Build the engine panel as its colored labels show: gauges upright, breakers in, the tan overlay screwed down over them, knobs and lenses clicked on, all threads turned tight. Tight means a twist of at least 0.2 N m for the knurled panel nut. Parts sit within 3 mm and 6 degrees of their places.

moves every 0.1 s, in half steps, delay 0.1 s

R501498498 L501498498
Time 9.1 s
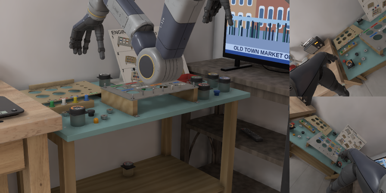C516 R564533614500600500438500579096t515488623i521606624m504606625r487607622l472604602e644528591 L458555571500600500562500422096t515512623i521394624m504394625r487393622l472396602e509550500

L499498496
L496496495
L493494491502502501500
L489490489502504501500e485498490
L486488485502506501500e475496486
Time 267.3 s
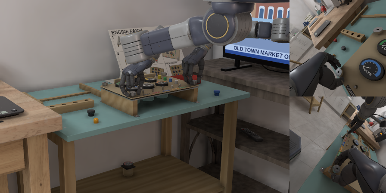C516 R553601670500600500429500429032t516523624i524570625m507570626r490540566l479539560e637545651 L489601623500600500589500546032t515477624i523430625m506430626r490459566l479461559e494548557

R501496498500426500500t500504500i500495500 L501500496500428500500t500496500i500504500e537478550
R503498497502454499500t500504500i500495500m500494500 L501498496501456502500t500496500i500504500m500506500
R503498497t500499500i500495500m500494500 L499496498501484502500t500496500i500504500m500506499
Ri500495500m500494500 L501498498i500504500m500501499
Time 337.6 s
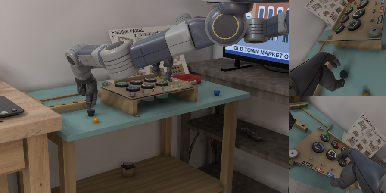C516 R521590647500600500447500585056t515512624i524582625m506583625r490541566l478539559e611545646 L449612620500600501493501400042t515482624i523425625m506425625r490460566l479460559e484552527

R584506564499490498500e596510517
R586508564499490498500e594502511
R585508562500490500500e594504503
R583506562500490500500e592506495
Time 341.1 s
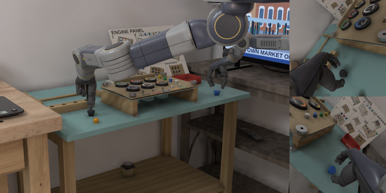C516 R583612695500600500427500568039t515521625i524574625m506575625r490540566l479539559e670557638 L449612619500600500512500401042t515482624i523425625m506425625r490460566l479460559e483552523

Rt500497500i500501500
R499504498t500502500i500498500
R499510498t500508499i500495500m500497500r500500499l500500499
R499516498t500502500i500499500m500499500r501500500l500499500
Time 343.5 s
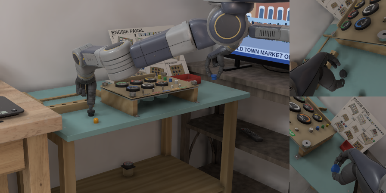C516 R578599692500600500424500564022t515528624i524565625m506566625r490541557l479540552e669551642 L449612619500600500512500401042t515482624i523425625m506425625r490460566l479460559e483552523

R432460450500490500500
R426474443500488500500
R423482440500488500500t502513496r499502499l500501500e444490522
R421486439500488500500e437488521
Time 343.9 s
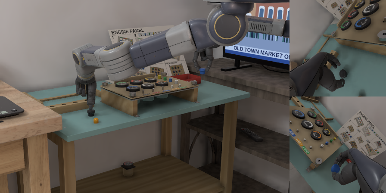C516 R561590680500600500418500557022t515528624i524565625m506566625r490541556l478541551e661546647 L449612619500600500512500401042t515482624i523425625m506425625r490460566l479460559e483552523

R421488441500488500500t502514496i498492498e433490519
R420488441501488502500m500494498e427494514
R420488441501488502500e426492510
R421488439500488500500e423490507
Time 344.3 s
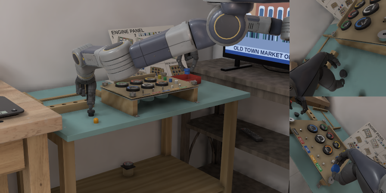C516 R543587667500600500413500549022t516529624i524566625m506566625r490543556l478542551e647544651 L449612619500600500512500401042t515482624i523425625m506425625r490460566l479460559e483552523

R423492440500490500500e422492503
R424500442501490502500e422498496
R432514448501492502500e429500492
R447528459500494500500e443510489
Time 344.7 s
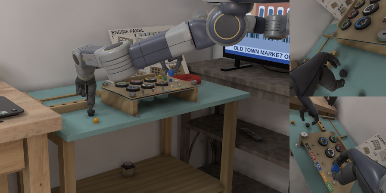C516 R527586656500600500410500543022t516529624i524566625m506566625r490543556l478542551e630542652 L449612619500600500512500401042t515482624i523425625m506425625r490460566l479460559e483552523

R465534472500494500500e464516489
R486534487
R499524496
hold
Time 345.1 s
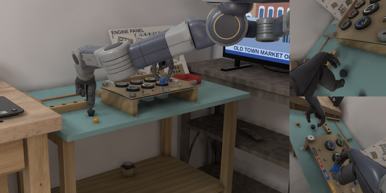C516 R518594649501600500408501539022t516529624i524566625m506566625r490543556l478542551e621545650 L449612619500600500512500401042t515482624i523425625m506425625r490460566l479460559e483552523

R504502499
hold
hold
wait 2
R504498501
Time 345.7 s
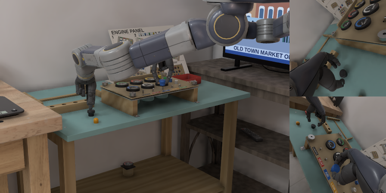C516 R518595649500600500408500539022t516529624i524566625m506566625r490543556l478542551e621546649 L449612619500600500512500401042t515482624i523425625m506425625r490460566l479460559e483552523

hold
hold
Rt501513497
hold
hold
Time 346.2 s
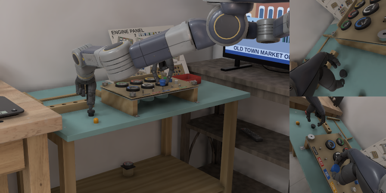C516 R519595649500600500408500539022t516529624i524565625m506566625r490543556l478542551e621546649 L449612619500600500512500401042t515482624i523425625m506425625r490460566l479460559e483552523

R504502499499500502500
R504506501497500503500
R504508501
R502508499
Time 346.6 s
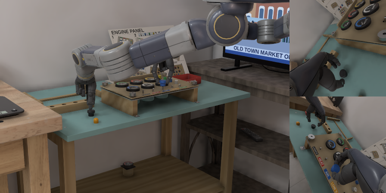C516 R519596649500600499408500539022t516528624i524565625m506566625r490543556l478542551e622547649 L449612619500600500512500401042t515482624i523425625m506425625r490460566l479460559e483552523

R502508499
R504508499
R504508499
R502508499
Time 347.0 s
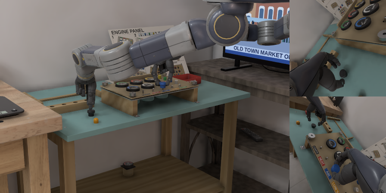C516 R519598649499600499408500539022t516528624i524565625m506565625r490543556l478542551e622548649 L449612619500600500512500401042t515482624i523425625m506425625r490460566l479460559e483552523

R502504499
hold
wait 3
Rt500507498i500496499m500497499
Rt500499500i500499500m500499500
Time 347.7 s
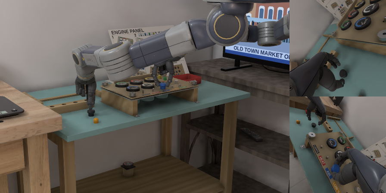C516 R519599649499600499408500539022t515528624i524565625m506565625r490543556l478542551e622548649 L449612619500600500512500401042t515482624i523425625m506425625r490460566l479460559e483552523

Rt500498500i500502500m500502500
Rt500498500i500503500m500503500
Rt500497500i500504500m500504500
Rt500495500i500505500m500505500r500499502l500499501
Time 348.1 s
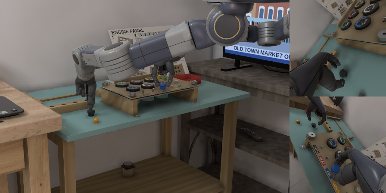C516 R519599649499600499408500539026t515526624i524567625m506567625r490543556l478542551e622548649 L449612619500600500512500401042t515482624i523425625m506425625r490460566l479460559e483552523

Rr501497503l501498505
Rr500499505l500499503
Rt500499500r500499503l501498505
Rr500500502l501499504
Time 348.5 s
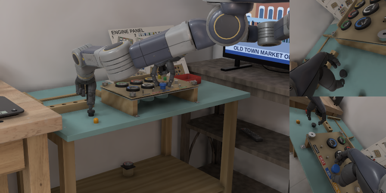C516 R519599649499600499408500539035t515522624i524572625m506572625r490541558l478540554e622548649 L449612619500600500512500401042t515482624i523425625m506425625r490460566l479460559e483552523

R502494499r500500502
R501486498r500500502
R501482498502500499500r500500502l500500502
R501480498r500500502
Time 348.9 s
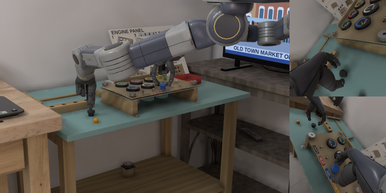C516 R519598649499600499408500539036t515521624i524572625m507572625r490541562l479539558e622548649 L449612619500600500512500401042t515482624i523425625m506425625r490460566l479460559e483552523

R501484498502500499500r500500502
Rr500500502
R502498499
Rt500504500i500495500m500496500
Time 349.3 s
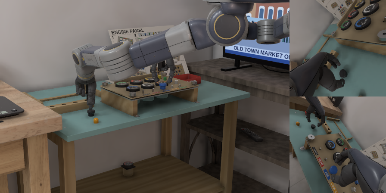C516 R519595649500600500408500539036t515521624i524572625m507572625r490541564l478539560e622546649 L449612619500600500512500401042t515482624i523425625m506425625r490460566l479460559e483552523

Rt500512500i500489500m500489500
Rt500509498i499496499m500497499l500500499
Rt500501500i499497500m500498500l501500500
Rt500502500i500497500m500496500
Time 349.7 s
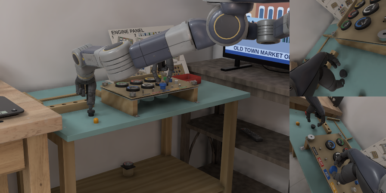C516 R519595649500600500408500539020t515531623i524565625m507566625r490541565l478539559e622546649 L449612619500600500512500401042t515482624i523425625m506425625r490460566l479460559e483552523

Rt500500501m500497501
Rt500503500m500496500
Rt500505499i499497499m500497499
Rt501516495i498492497m499492497r500500498l500500498
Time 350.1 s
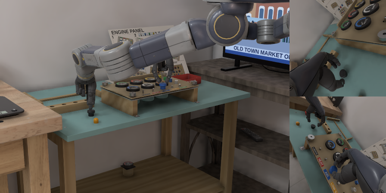C516 R519595649500600500408500539016t515531624i524561625m507562625r490541566l479539560e622546649 L449612619500600500512500401042t515482624i523425625m506425625r490460566l479460559e483552523

Rt500502500i500499500m500499500r500499500l500500499
Rt501507498i500496499m500497499r500500499l500500498
R502504499t500495502i501504501m500502501r500500501l500500501
R502508499t499494502i501503501m500502501r500500501
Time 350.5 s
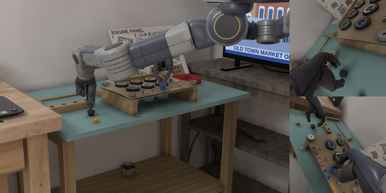C516 R519595649500600500408500539003t516539622i523557624m506558624r490540565l479539558e622546649 L449612619500600500512500401042t515482624i523425625m506425625r490460566l479460559e483552523

R502510499t499493502
R502510499
R504514499m500502501
R504518499t500498501
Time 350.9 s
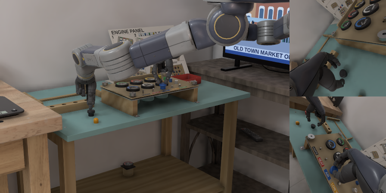C516 R518596649499600500408499539011t515534624i524560625m506559624r490540566l479539559e622547649 L449612619500600500512500401042t515482624i523425625m506425625r490460566l479460559e483552523

R504522499m500503502e498502499
R504526499m500504503
hold
Rm501505503
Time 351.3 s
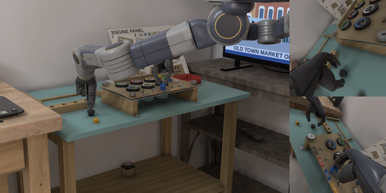C516 R518597649499600501408498539011t515533624i524561625m506559624r490540566l479539559e622547649 L449612619500600500512500401042t515482624i523425625m506425625r490460566l479460559e483552523

hold
Rt500498501m501506504
Rt500497501 L501500502t500498500i500502500m500502500
R506520498m501507504 L501508502t501495500i500501500r500500499
R506514498 L501516502t500498500i500502500r500499500
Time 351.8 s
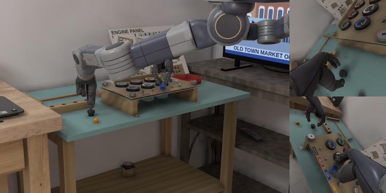C516 R518596649499600501408499539011t515533624i524561625m506559624r490540566l479539559e621547649 L449612619500600500512500401041t515481624i523425625m506425625r490460566l479460559e483552523

R506508498m500508504 L500520500498500501500t500496500m500502500r500500499
R506500498t500494501i500503500m500512504 L502518499t500501500i500499500m500499500r500500501
R506494498t500493501m500512504 L504516499i501500500m500500501r500500501
R504488499t500496500i500503500m500513503 L504512499t500497500i500503500m500504500r500500501
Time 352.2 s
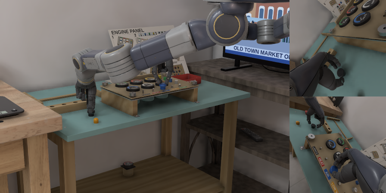C516 R519596649500600500408500539018t515530625i524562625m506564627r490540566l479539559e622547649 L449617619500600500512500401036t515478624i523426625m506427625r490460566l479460559e484554524

R501486498i500503500m500502499 L502506499t500489500i500511500m500512500r500500499
R501490498t500500499m500496497 L501502498i500511500m500513499r500500499
Lt500490500i500512500m500511500
Rm500496499 Lt500498499i500500499m500501499
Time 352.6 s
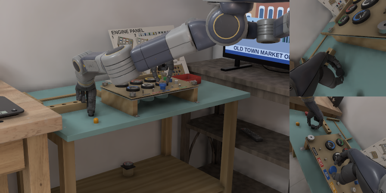C516 R519594649500600500408500539024t515528625i524565625m507568626r490540566l479539559e622546649 L449618619500600500512500401023t515473625i524435626m506435626r490460566l479460559e484555525

Lt501491497i499500499m500502498r500500498l500500498
Lt502485495i499502498m500504496r500500497
Li499505498m500506497r500500497l500500497
Lt501486496i499508498m500508497r500500497
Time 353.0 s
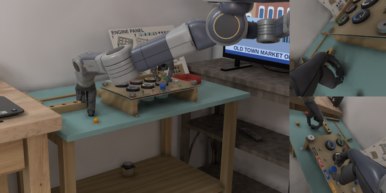C516 R519594649500600500408500539023t515528624i524566625m506566626r490540566l479539559e622546649 L449618619500600500512500401022t516471624i524433625m506435625r490460564l479460558e484555524

Lr500500497l501499498
Lr500500497l501499498
L504498501r500500497l500499498
hold
Lr500499497l500500498
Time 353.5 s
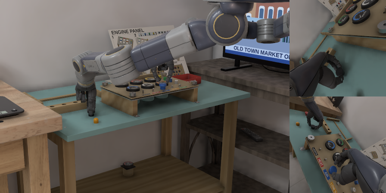C516 R519594649500600500408500539023t515528624i524566625m506566626r490540566l479539559e622546649 L449618619500600500512500401022t516471624i524434625m507435625r490460560l479459555e484555525

hold
Ll500499498
hold
R511496503 L502488501r500499499l500499499
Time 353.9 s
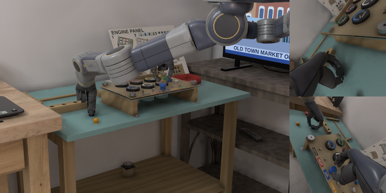C516 R519594649500600500408500539023t515528624i524566625m506566626r490540566l479539559e622546649 L449618619500600500512500401022t516472624i524434625m507435625r490459557l478459552e484555525

R530490510 L504470501e492482500
R551484519 L511448501e488472495
R571478526 L524432504r499499499l500500499e487466491
R586474532 L538426510e488464493
